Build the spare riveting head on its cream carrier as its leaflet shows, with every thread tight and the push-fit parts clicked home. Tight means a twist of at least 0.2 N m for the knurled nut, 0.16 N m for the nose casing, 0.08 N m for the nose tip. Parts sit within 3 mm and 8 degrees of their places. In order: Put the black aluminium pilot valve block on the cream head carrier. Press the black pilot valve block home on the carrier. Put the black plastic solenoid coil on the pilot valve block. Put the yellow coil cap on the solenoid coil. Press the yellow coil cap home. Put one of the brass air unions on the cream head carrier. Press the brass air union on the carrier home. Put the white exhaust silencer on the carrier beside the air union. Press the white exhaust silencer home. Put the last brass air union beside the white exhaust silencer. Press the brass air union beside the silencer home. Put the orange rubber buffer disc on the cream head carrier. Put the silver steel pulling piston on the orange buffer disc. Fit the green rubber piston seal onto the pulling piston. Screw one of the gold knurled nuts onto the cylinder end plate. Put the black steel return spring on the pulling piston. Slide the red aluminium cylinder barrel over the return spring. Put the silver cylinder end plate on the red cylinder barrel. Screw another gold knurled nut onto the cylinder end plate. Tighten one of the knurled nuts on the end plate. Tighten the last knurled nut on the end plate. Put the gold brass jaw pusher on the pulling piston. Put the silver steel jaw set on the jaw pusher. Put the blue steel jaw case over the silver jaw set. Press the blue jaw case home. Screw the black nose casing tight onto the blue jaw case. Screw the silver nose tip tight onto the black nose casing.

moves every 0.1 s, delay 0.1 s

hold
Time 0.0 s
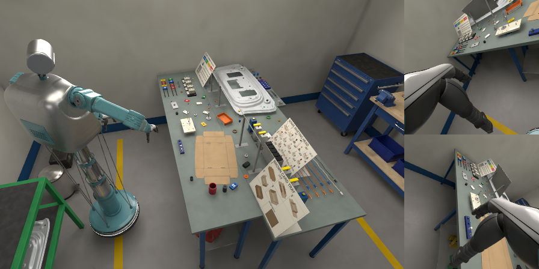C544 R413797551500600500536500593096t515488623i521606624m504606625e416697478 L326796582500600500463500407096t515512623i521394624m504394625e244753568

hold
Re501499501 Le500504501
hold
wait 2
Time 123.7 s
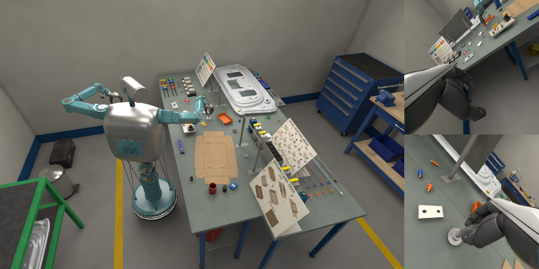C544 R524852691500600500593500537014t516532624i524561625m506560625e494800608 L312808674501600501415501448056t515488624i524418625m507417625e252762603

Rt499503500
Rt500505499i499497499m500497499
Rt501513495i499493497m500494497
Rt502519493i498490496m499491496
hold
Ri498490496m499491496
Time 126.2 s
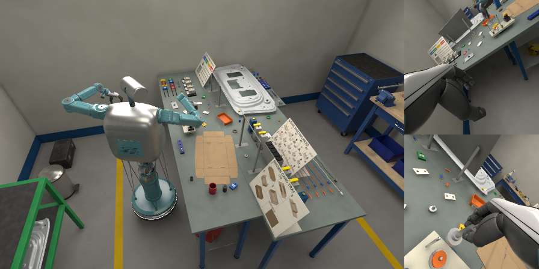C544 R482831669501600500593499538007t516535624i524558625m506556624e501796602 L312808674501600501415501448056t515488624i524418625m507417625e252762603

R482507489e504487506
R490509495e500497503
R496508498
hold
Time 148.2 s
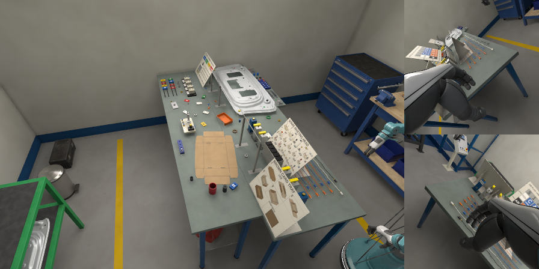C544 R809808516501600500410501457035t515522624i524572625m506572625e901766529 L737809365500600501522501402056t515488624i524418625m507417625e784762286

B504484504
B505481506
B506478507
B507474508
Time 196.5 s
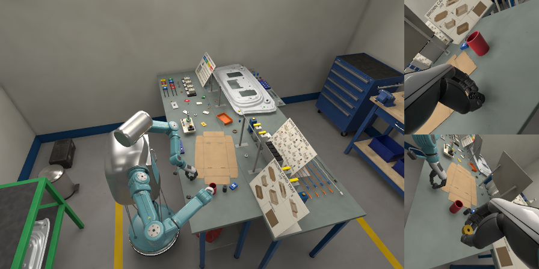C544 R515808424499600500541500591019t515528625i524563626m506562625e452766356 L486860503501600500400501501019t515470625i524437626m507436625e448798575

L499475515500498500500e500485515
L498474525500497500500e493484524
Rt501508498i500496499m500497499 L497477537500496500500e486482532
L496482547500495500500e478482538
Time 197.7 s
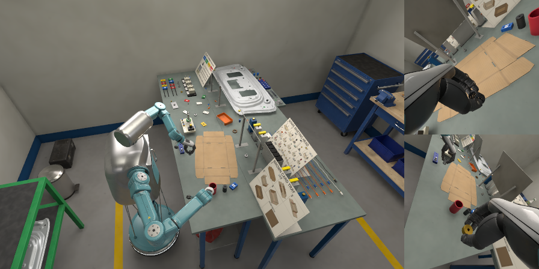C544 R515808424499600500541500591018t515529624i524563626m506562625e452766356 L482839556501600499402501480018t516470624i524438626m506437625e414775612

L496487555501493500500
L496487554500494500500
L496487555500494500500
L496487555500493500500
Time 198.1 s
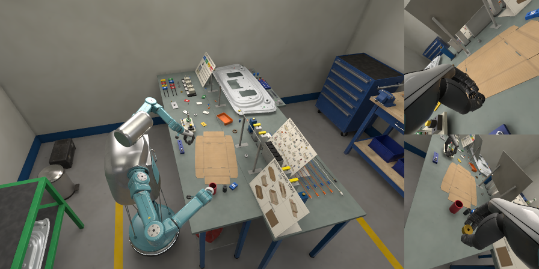C544 R515808424499600500541500591018t515529624i524563626m506562625e452766356 L480833579501600499404501471018t516470624i524438626m506437625e397769616

L496487555500493500500
L496487555500494500500
L496487555501494500500
L496487555501493500500t500494498
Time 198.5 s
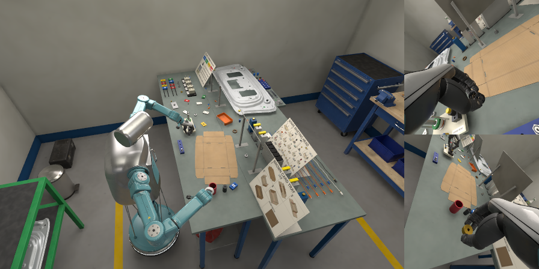C544 R515808424499600500541500591018t515529624i524563626m506562625e452766356 L479828602501600499407501462018t516470624i524438626m506437625e386765617

L496487555500493500500
L496487555500494500500
L495487555500494500500
L495487554500493500500
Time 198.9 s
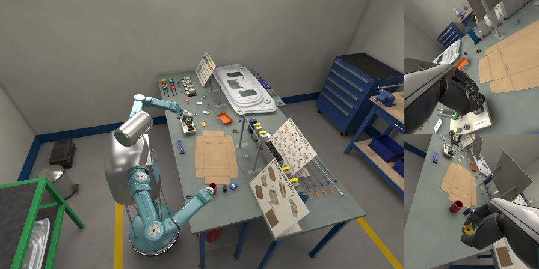C544 R515808424499600500541500591018t515529624i524563626m506562625e452766356 L477823626501600499411501454018t515470624i524438626m506437625e382764616

L495488555501493500500
L496488555501494500500
L496489553501494500500
L497492548500494500500
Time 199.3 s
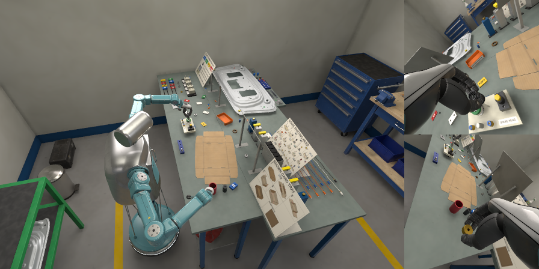C544 R515808424499600500541500591018t515529624i524563626m506562625e452766356 L475817649501600499416501446018t515470624i524438626m506437625e385764617

L497499541500495500500
L498508531501496500500e513500501
L498516519e510499501
L500519509e506501500
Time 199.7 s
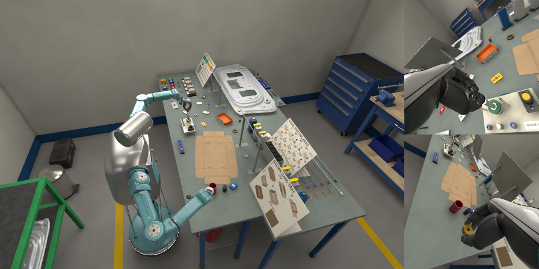C544 R515808424499600500541500591018t515529624i524563626m506562625e452766356 L474818664501600499420500441018t515470624i524438626m506437625e390764617

L500519503e504504500
L500515500
L500509500
hold
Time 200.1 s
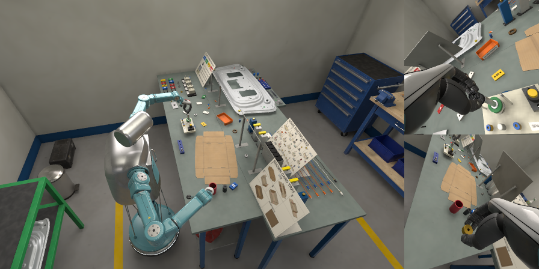C544 R515808424499600500541500591018t515529624i524563626m506562625e452766356 L474825666501600500420501440018t515470624i524438626m506437625e392765617

hold
hold
L501500499501500499500
L502500499503500499500
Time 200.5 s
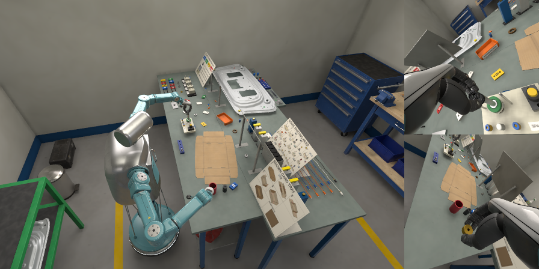C544 R515808424499600500541500591018t515529624i524563626m506562625e452766356 L474826666501600500420501440018t515470624i524438626m506437625e391765617

L502501499504500499500
L502501499504500499500
L502505499
L501509500
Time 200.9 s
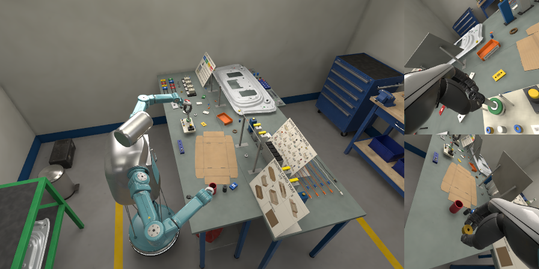C544 R515808424499600500541500591018t515529624i524563626m506562625e452766356 L475826665503600505420505441018t515470624i524438626m506437625e391766617

L500515500
L500519500
L500521500
L500522500
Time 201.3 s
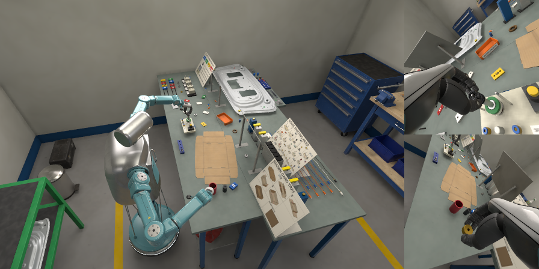C544 R515808424499600500541500591018t515529624i524563626m506562625e452766356 L475833665503600505420505441018t515470624i524438626m506437625e392767617

L500522499
Ri499495498m500496498 L500520500
L500515500
L500510500
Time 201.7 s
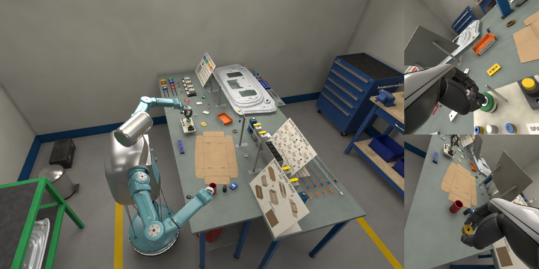C544 R515808424499600500541500591018t515529624i524562625m506561625e452766356 L475842665503600505420505441018t515470624i524438626m506437625e395770616

L501505500
hold
hold
hold
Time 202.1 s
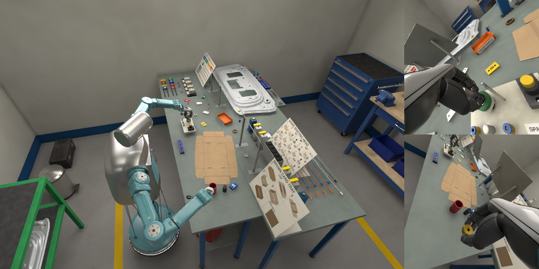C544 R515808424499600500541500591018t516529624i524562625m506561625e452766356 L475843665503600505420505441018t515470624i524438626m506437625e395770616

Lt500497499i499502499m500501499
L500501500500499501500t501500500i500499500m500500501
Lt500501500m500499500
L500500500500500500500t500502500i500498500m500498500
L500495500t500502500i500498500m500498500
L499489500t500503500i500497500m500497500
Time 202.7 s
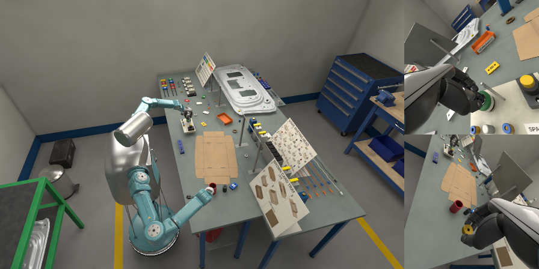C544 R515808424499600500541500591018t516529624i524562625m506561625e452766356 L475844665502600505420505440022t515472624i524436626m506435625e395770616

L499479500t500503500i500493500m500496500
L500470500i500495500m500496500
L501463499
L501460497500501500500t500502501i500498500m500498500
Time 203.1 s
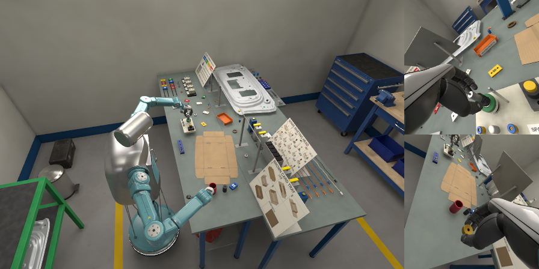C544 R515808424499600500541500591018t516529624i524562625m506561625e452766356 L475834665502600506420505440030t515475624i524430626m506431626e392767617

L503466488500502500500t500508501i500493500m500493500
L506475478500504500500t500513500i500488499m500488499
L509487466499506500500t500516500i500485500m500484500
L512496457499507501500i500489500
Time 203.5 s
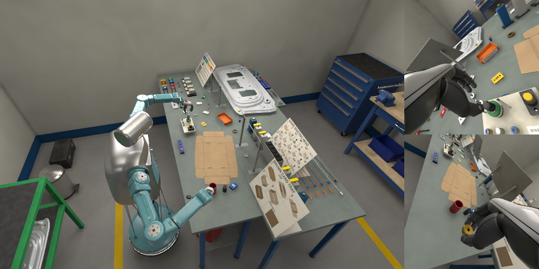C544 R515808424499600500541500591018t516529624i524562625m506561625e452766356 L477821659503600506418506444049t515485625i524421625m506421625e388765617

L514503449499508501500i500494500
L515505446499509500500
L515507446499509500500
L515507446499509500500
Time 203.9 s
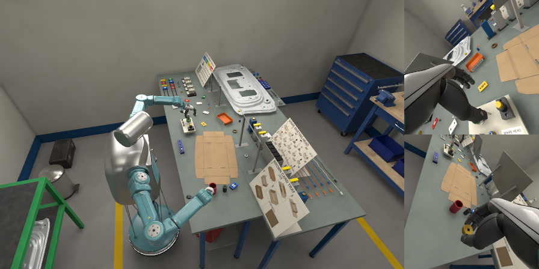C544 R515808424499600500541500591018t516529624i524562625m506561625e452766356 L483822637503600505412505454067t515494625i524412626m506412626e388765617

L515507445499509500500e513499501
L515507445499508500500e515499500
L516506446500509500500
L515507446499509501500
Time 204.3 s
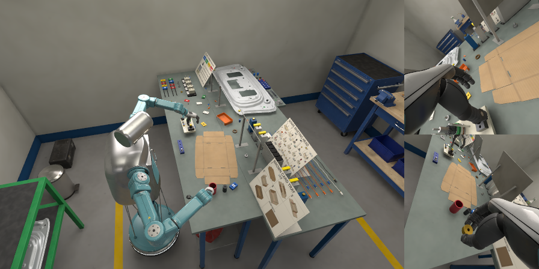C544 R515808424499600500541500591018t516529624i524562625m506561625e452766356 L489825614503600504407505465067t515494625i524412626m506412626e395766617

Rt500508498i499496499m500498499 L515507446499509501500
L515507446499509500500
L515506446500509500500
L515506446500509500500
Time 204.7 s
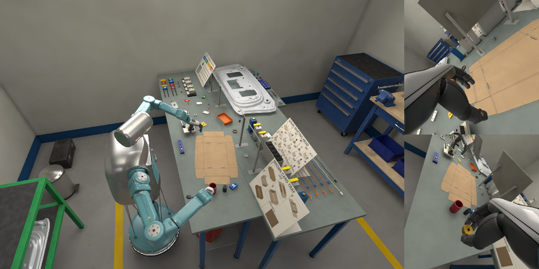C544 R515808424499600500541501591018t515529624i524563625m506562625e452766356 L496828589503600503402504479067t515494625i524412626m506412626e406768615

L515506445499509500500
L515506446499508500500e537505487
L515507446499508500500
L516507446500509500500
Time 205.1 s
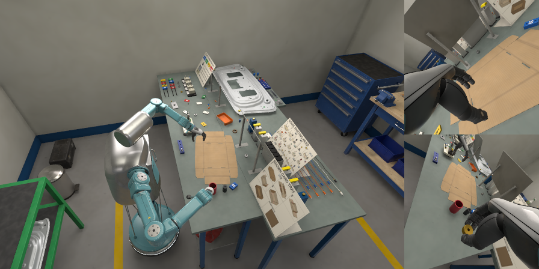C544 R515808424499600500541501591018t515529624i524563625m506562625e452766356 L502830569503600502401503490067t515494625i524412626m506412626e421771610

L515507446500509501500
L515506446500509501500
L515506445499509500500e536506473
L515506446499509500500e535506470
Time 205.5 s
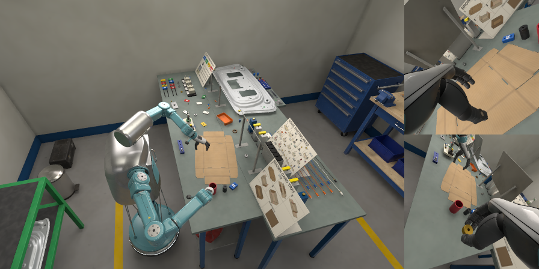C544 R515808424499600500541501591018t515529624i524563625m506562625e452766356 L508833546502600501400502503067t515494625i524412626m506412626e437775600

L515506446499509500500e533506468
L515507446500509500500e531507466
L515506446500509500500e529506463
L515506446500509500500e527506460
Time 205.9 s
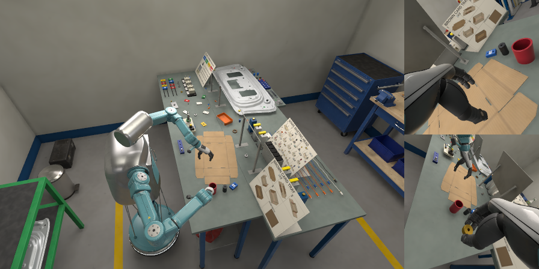C544 R515808424499600500541501591018t515529624i524563625m506562625e452766356 L514836523502600501401502516067t515494625i524412626m506412626e450778585

L515506446499508500500e524505459
L515506445499508500500e522505456
L515506445500509500500e519505454
L515506447500509499500e515505453
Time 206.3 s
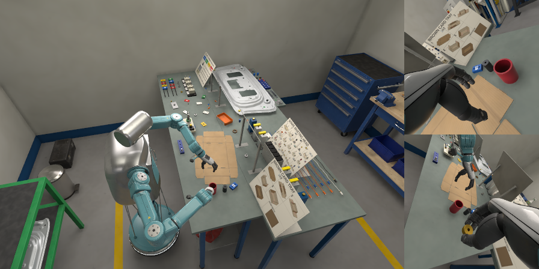C544 R515808424499600500541501591018t515529624i524563625m506562625e452766356 L521838500501600500404501528067t515494625i524412626m506412626e460779566

L513506453499508499500e511504457
L511504460499506500500e507504462
L508503471500505500500e503508471
L506502481500503499500e500510481
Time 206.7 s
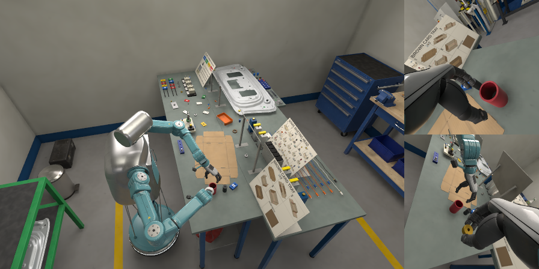C544 R515808424499600500541501591018t515529624i524563625m506562625e452766356 L526840481500600500407500538067t515494625i524412626m506412626e463782550

Le499508492
L501500498
hold
hold
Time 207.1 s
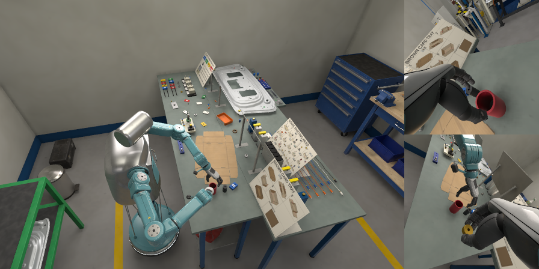C544 R515808424499600500541500591018t515529624i524563625m506562625e452766356 L527841477501600500408501539067t515494625i524412626m506412626e463784547

hold
L499507500
L499514500
L498523500
L498527500t501498500i500502500m500503500
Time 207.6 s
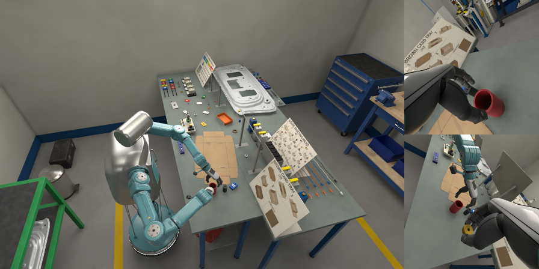C544 R515808424499600500541500591018t515529624i524563625m506562625e452766356 L527845477501600500408501539067t515494625i524412626m506412626e462786547

L499524500t501493500i500508500m500505500
L500516500t500490500i500510500
Lt500496500i500505500m500505500
L500502500t500502500i500503500m501505500
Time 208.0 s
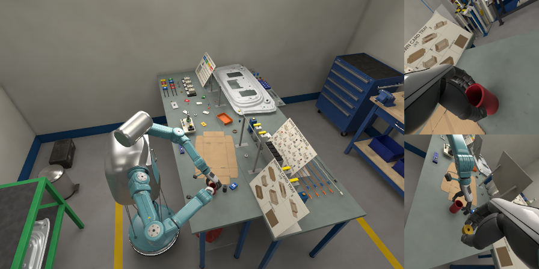C544 R515808424499600500541500591018t515529624i524563625m506562625e452766356 L526853477501600500408501539055t515488625i524420626m506417626e461790545

Lt500498500m500501500
Lt501489499i499506499m500503499
Lt501480497i499509499m500506498
Rt502508498 Lt501478497i499510499m500508498
Lt501478496i499512498m500510498
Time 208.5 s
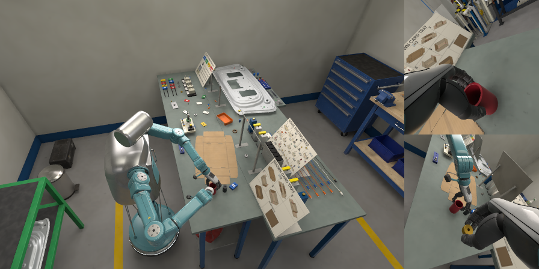C544 R515808424499600500541500591018t515529624i524563625m506562625e452766356 L526854477501600500408501539051t515486624i524421625m506420625e461790545

L500498500i499513498m500511498
L500493500
L499485502
L497478506
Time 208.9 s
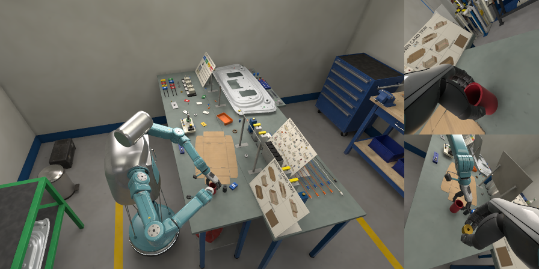C544 R515808424499600500541500591018t516529624i524563625m506562625e452766356 L526851478501600500408501539050t515486624i525422625m507420625e461789546

L494474513500501500500e503485522
L489473522e500484532
L484476532500502501500t502480497i498511499m500510498e495486541
L480480541500503501500e490489548
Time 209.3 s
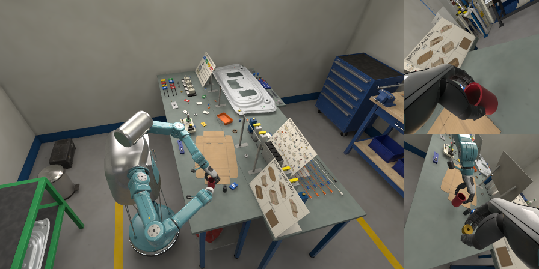C544 R515808424499600500541500591018t516529624i524563625m506562625e452766356 L522840486501600500409502541050t515487624i524422625m507421625e461784559

Rt500508498 L477483546500503501500m499509498e485490552
L476485548500503500500t502481497e480490552
L476485548500503500500e476489550
L476485549500504501500t501482497i499510498m500508498e472488547
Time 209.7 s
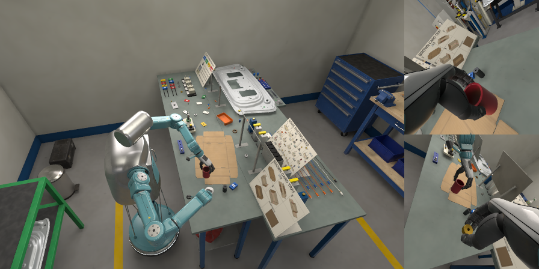C544 R515808424499600500541500591018t516529624i524563625m506562625e452766356 L512834506502600499411502545051t516487624i524421626m506421625e453780581

L476485549500504501500e469487544
L476485549500503501500e466486542
L476486549500503501500t501480497e463486539
L476485548500503501500i499511499m500509498
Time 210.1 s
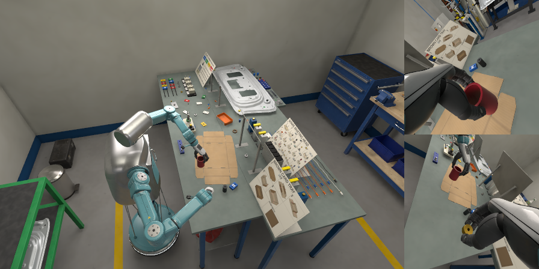C544 R515808424499600500541500591018t516529624i524563625m506562625e452766356 L502828526501600499413502549051t515487624i524422625m506421625e439774598

L476485549500503501500t501479497
L476485549500504500500
L476485549501504500500t501480497
L476485548501503501500
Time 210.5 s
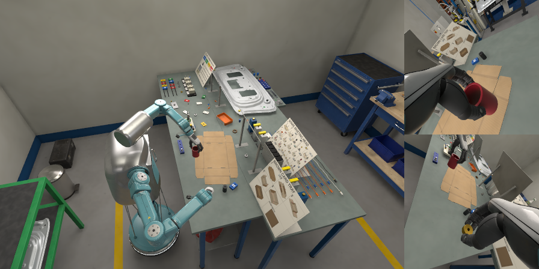C544 R515808424499600500541500591018t516529624i524563625m506562625e452766356 L492822546502600499415502553051t515487624i524422626m506421625e420769611

L476485549500503501500t501481497m500508498
L477485549500503500500
L477485549500503500500t501482498i499510499
L477485549500503501500
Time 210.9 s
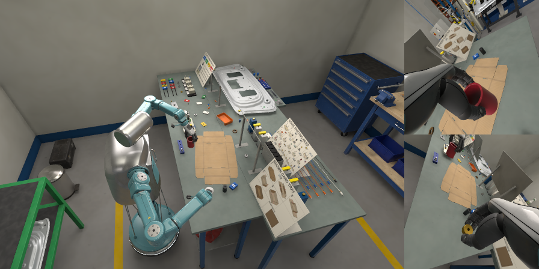C544 R515808424499600500541500591018t516529624i524563625m506562625e452766356 L482815567502600500418502557051t515487624i524422626m506421625e400766616

L478486545500503501500
L481487539500503500500m500507499
L485490531
L490493522500501501500
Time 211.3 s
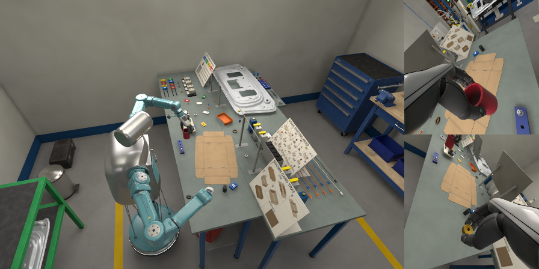C544 R515808424499600500541500591018t516529624i524563625m506562625e452766356 L474810583502600499420502560051t515487624i524422626m506421625e386763617

L494497512500501501500
Lt501483498i499509499
Lt501484498
L500499500
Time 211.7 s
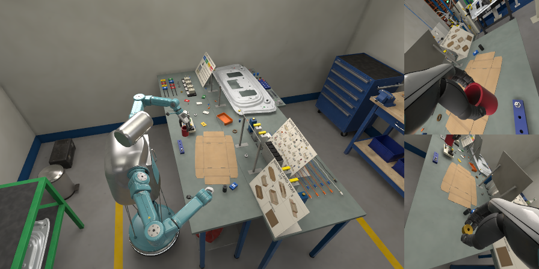C544 R515808424499600500541500591018t516529624i524563625m506562625e452766356 L473809586501600499421501561051t515487624i524422626m506421625e384763617

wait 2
B500503500
B500509500
Rt499508498m500498500 B500517500
B499525500
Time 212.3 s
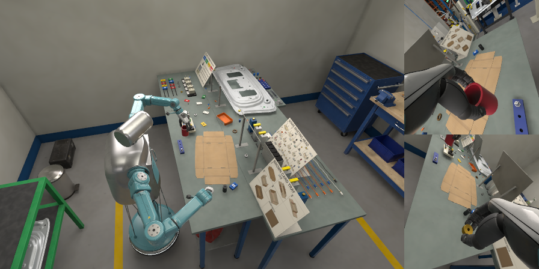C544 R514808426499600500541500591018t516529624i524563625m506562625e452766360 L472809588501600499420501561051t515487624i524422626m506421625e384763620

B499531500
B500537500
B500543500
B499548500
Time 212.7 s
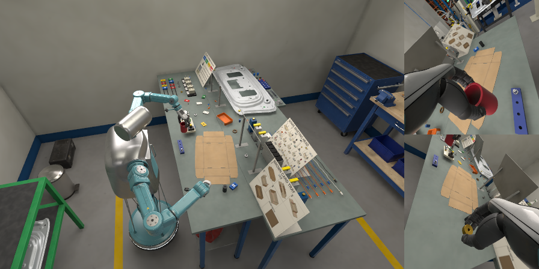C544 R510808440499600500541500591018t514529624i524563625m507562625e447766375 L468809602501600499420501561051t515487624i524422626m506421625e380763636

B499553500
B499557500
B499561500
B499565500
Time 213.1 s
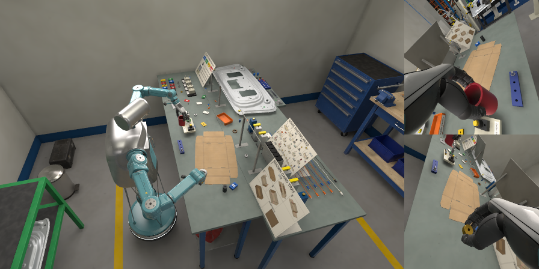C544 R504808464499600500541500591018t514529624i524563625m507562626e441766399 L462809626501600499420501561051t515487624i524422626m506421625e373763660

Rt502508498m500496498 B499568500
B499570500
B499571500
B499571501
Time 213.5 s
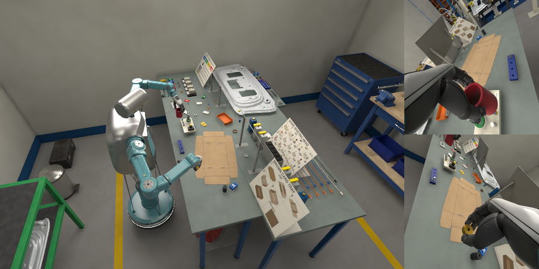C544 R496808493499600500541500591018t515529624i524563625m507562625e433766429 L454809655501600499420501561051t515487624i524422626m506421625e365763689

B499571501
B499570500
B499569500
B499567500
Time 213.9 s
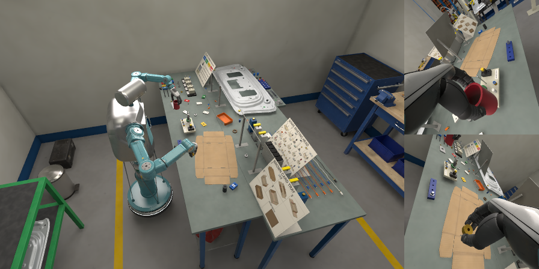C544 R488808523499600500541501591018t515529624i524563625m507562625e425766459 L446809686501600499420501561051t515487624i524422626m506421625e357763719

B499565500
B499561500
B499557500
B499552500
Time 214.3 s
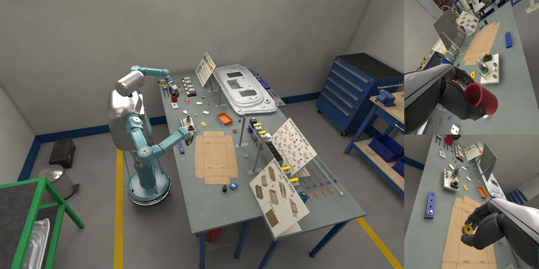C544 R481808551499600500541501591018t515529624i524563625m507562625e418766485 L438810713501600499420501560051t515487624i524422626m506421625e350763746

B499547500
B499542500
B499536500
B500529500
